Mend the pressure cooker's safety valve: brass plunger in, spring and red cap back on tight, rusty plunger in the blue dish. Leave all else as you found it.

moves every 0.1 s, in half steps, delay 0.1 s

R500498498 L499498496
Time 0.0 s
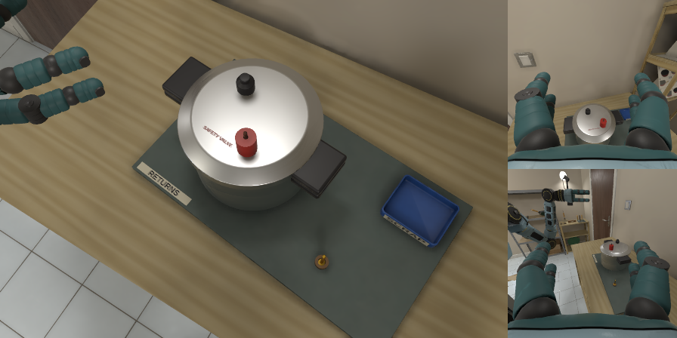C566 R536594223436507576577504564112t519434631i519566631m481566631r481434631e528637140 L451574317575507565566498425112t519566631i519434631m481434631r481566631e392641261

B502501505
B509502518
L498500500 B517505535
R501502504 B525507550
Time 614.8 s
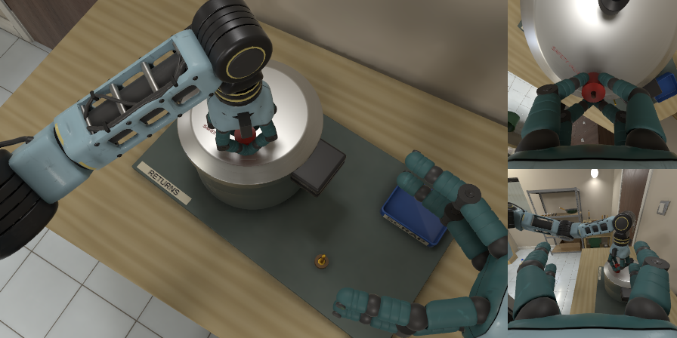C566 R522593277414507551551504586112t519434631i519566631m481566631r481434631e542637196 L489650330500600500598500519011t519515630i519488630m481499629r481505630e425612291

hold
Lt500493498i500512495m500510495r500490495
Lt500498499i500504498m500503498r500496498
Lt500501500i500499500m500499500r500501500
Lt500503500i500497500m500497500r500504500
Lt500504500i500497500m500496500r500504500
Lt500503500
Lt500501500r500503500
Lt500497500i500499500m500498500
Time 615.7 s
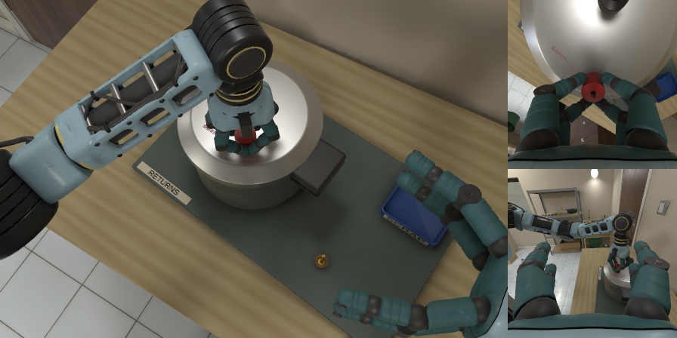C566 R522593277414507551551504586112t519434631i519566631m481566631r481434631e542637196 L489650330500600500598500519019t519519630i519484631m481495630r481509630e425612291

Lt500496500
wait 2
Li500501500
Lt499502501i500504501m500501502r500499502
hold
Li500505500m500502501r500498501
Li500500499r500495500
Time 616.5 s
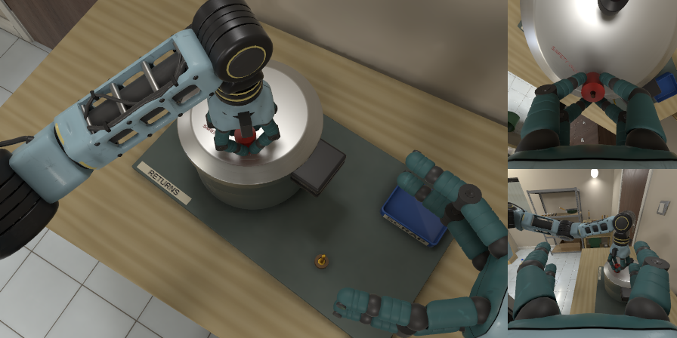C566 R522593277414507551551504586112t519434631i519566631m481566631r481434631e542637196 L489649330500600500598500519016t518518631i519486632m481495631r481510631e425612291

Lt500497499i500505498m500503498r500496498
Lt500493497i500512495m500509495r500490495
Lt500489496i500518493m500516492r500484492
Lt500489496i500519492m500517491r500483491
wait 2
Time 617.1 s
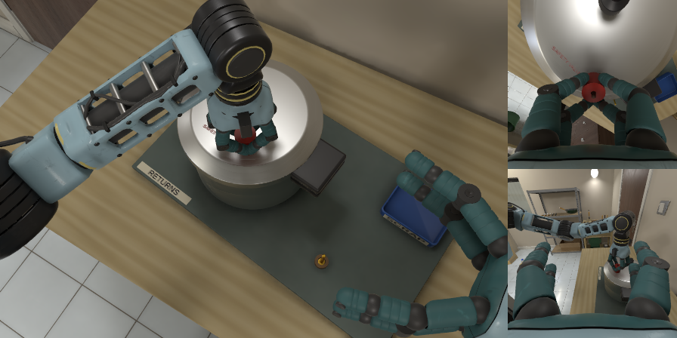C566 R522593277414507551551504586112t519434631i519566631m481566631r481434631e542637196 L489650330500600500598500519010t519515630i519489631m481499629r481505629e425612291

hold
Lt500493498i500513495m500510495r500490495
Lt500498499i500504498m500503498r500496498
Lt500501500i500499500m500499500r500501500
Lt500503500i500497500m500497500r500503500
Lt500504500i500497500m500496500r500504500
hold
Lt500501500m500497500r500504500
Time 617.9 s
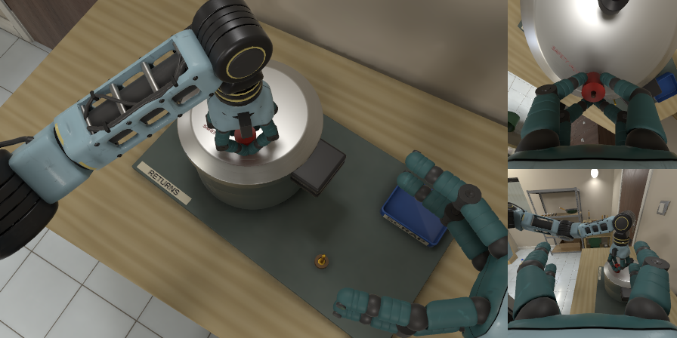C566 R522593277414507551551504586112t519434631i519566631m481566631r481434631e542637196 L489650329500600500598500519018t519519630i519485631m481496629r481508629e425612291

Lt500497500
Lt500496500
hold
Lt500498500
hold
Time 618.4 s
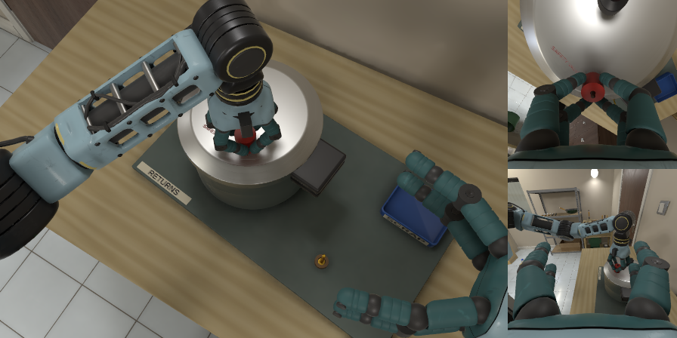C566 R522593277414507551551504586112t519434631i519566631m481566631r481434631e542637196 L489650330500600500598500519016t519517631i519484631m481494629r481510630e425612291

Lt500502501i500505500m500500502r500499502
Lm500501502
Li500501500r500498502
Li500499500m500501501r500496501
Lr500494500
Lt500496499i500506498m500504498r500495497
Lt500492497i500513495m500511495r500489494
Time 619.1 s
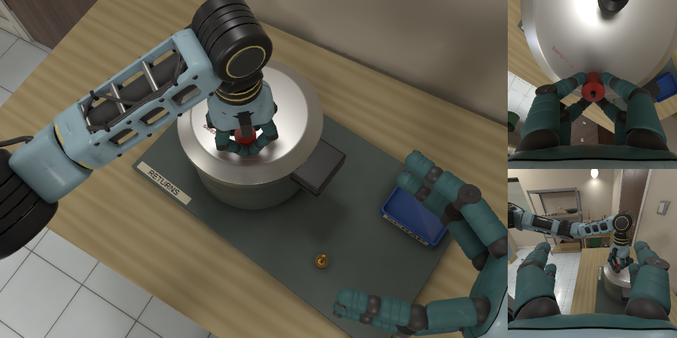C566 R522593277414507551551504586112t519434631i519566631m481566631r481434631e542637196 L489649330500600500598500519016t519518631i519485631m481495631r481508632e425612291

Lt500488496i500519492m500517491r500483491
Lt500490496i500519492m500517491r500483491
Lt499490496r500483491
hold
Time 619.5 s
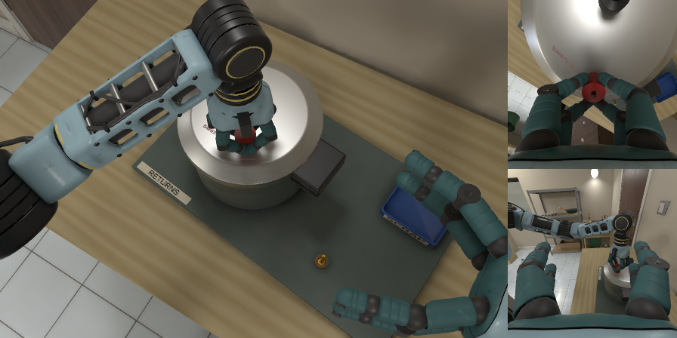C566 R522593277414507551551504586112t519434631i519566631m481566631r481434631e542637196 L489650330500600500598500519012t519515630i519487631m481498630r481505630e425612291

hold
hold
L498498500t500493498i500513495m500511494r500489495
Lt500497499i500505498m500504498r500496498
Lt500501500i500499500m500499500r500501500
Lt500503500i500497500m500497500r500504500
Lt500504500i500496500m500495500r500505500
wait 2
Lt500498500r500502500
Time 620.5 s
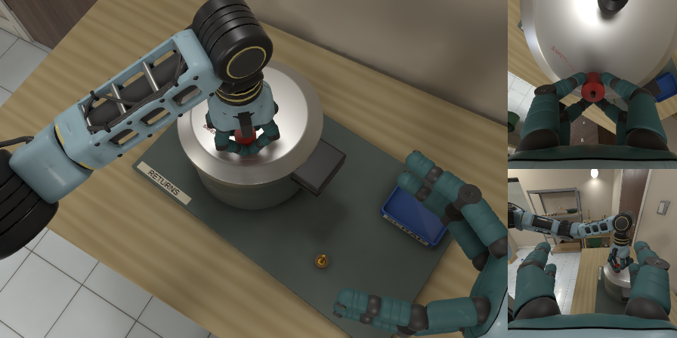C566 R522593277414507551551504586112t519434631i519566631m481566631r481434631e542637196 L489650330500600500598500519020t519519630i519483631m481494630r481509630e425612291

Lt500496500m500498500
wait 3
Lt499501501i500505500m500501502r500499502
hold
Li500505500m500502501r500497501
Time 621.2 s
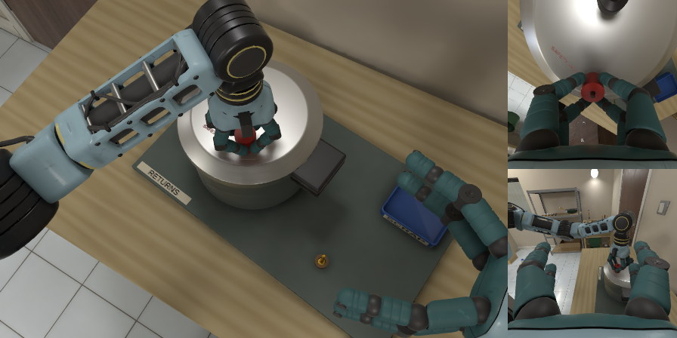C566 R522593277414507551551504586112t519434631i519566631m481566631r481434631e542637196 L489650330500600500598500519016t519517631i519485631m481494630r481510631e425612291

Li500500499r500495500
Lt500497499i500504498m500502499r500496498
Lt500492497i500511496m500509496r500490495
Lt500489496i500518493m500515492r500485492
Lt500488496i500519492m500517491r500483491
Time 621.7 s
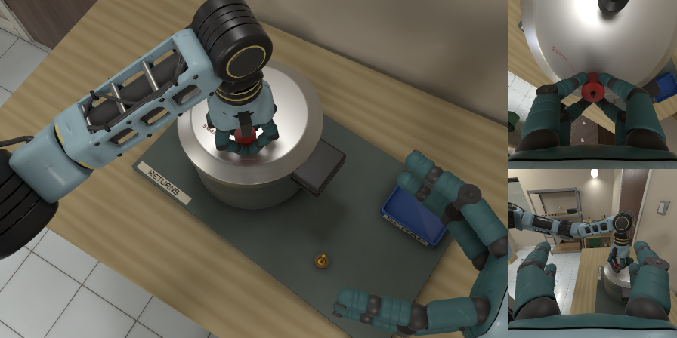C566 R522593277414507551551504586112t519434631i519566631m481566631r481434631e542637196 L489650330500600500598500519011t519515631i519488631m481496630r481508631e425612291

Lt500489496m500517491r500483491
Lm500513493r500488494
Lm500513492r500487493
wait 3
Lt500492497i500513495m500510495r500490495
Lt500497499i500504498m500504498r500496498
Lt500501500i500499500m500499500r500501500
Lt500503500i500497500m500497500r500503500
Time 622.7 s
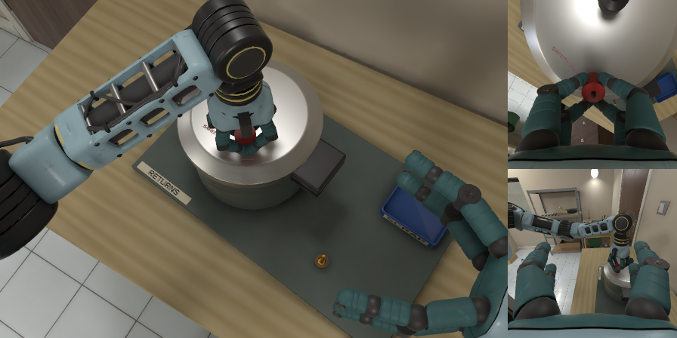C566 R522593277414507551551504586112t519434631i519566631m481566631r481434631e542637196 L489650330500600500598500519012t519515631i519487631m481498629r481505629e425612291

Lt500505500i500496500m500496500r500505500
hold
Lt500502500m500496500r500504500
Lt500497500r500503500
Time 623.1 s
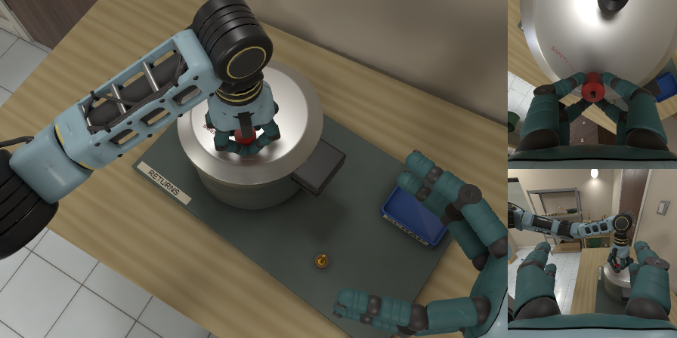C566 R522593277414507551551504586112t519434631i519566631m481566631r481434631e542637196 L489650330500600500598500519021t519520631i519483631m481494629r481510629e425612291

hold
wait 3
Lt499496500i500505500m500500502r500500502
Lr500499502
Lt499501500i500505500m500501502
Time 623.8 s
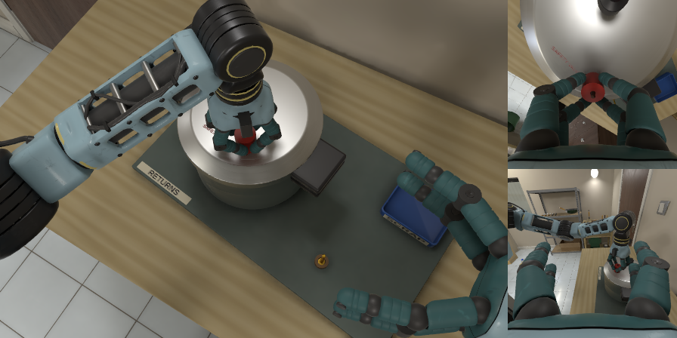C566 R522593277414507551551504586112t519434631i519566631m481566631r481434631e542637196 L489650330500600500598500519014t519515631i519485631m481493630r481511631e425612291

Li500500499m500503501r500496501
Lt500501500r500495500
Lr500494500
Lt500497499i500506499m500504498r500495497
L498500500t500492497i500513496m500511494r500489494
Lt500489495i500518492m500517490r500483490
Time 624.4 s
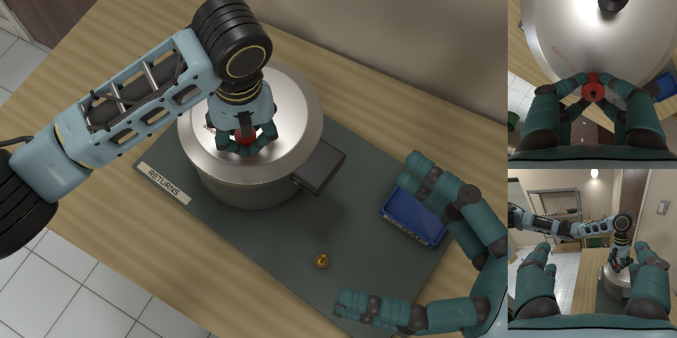C566 R522593277414507551551504586112t519434631i519566631m481566631r481434631e542637196 L489650330500600500598500519013t519516631i519487631m481495631r481508631e425612291

Lt500489496i500517493r500483491
Li500517492r500487493
Lr500487493
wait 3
Lt500493498i500513495m500510495r500490495
Lt500498499i500504498m500503498r500497498
Lt500501500i500499500m500499500r500501500
Lt500503500i500497500m500497500r500503500
Lt500504500i500497500m500496500r500504500
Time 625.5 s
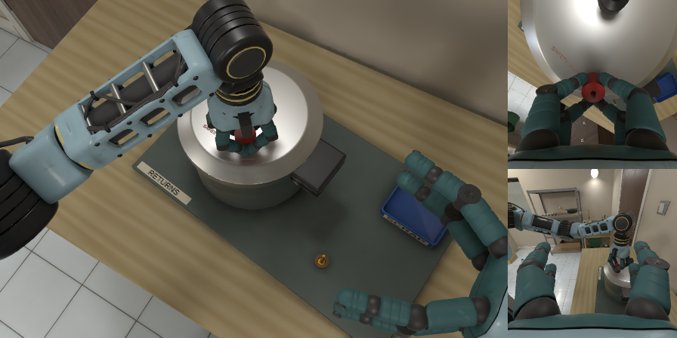C566 R522593277414507551551504586112t519434631i519566631m481566631r481434631e542637196 L489650330500600500598500519013t519516630i519486631m481497630r481506630e425612291

hold
Lt500501500i500498500m500497500r500504500
Lt500497500m500497500
Lm500498500
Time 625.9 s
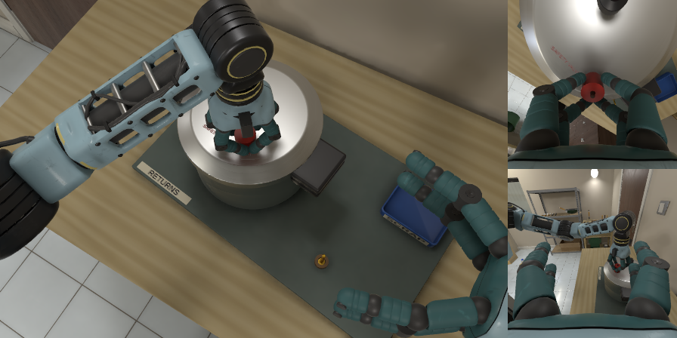C566 R522593277414507551551504586112t519434631i519566631m481566631r481434631e542637196 L489650330500600500598500519019t519518630i519483631m481494629r481510629e425612291

Li500501499
Li500501500
Li500501500
Lt499497501i500503501m500500502r500499502
hold
Lt500501501i500504501m500501502r500498502
Lt500502500i500499500m500502501r500496501
